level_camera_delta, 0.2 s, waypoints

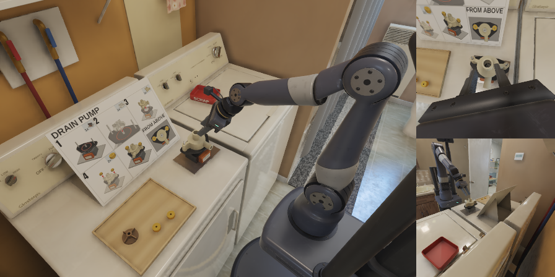R -22 590 679, -57 79 22, 23 -10 97, 40. Camera 757, 0 69 73, 100 0 0

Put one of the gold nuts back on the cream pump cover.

R525464466519466485500
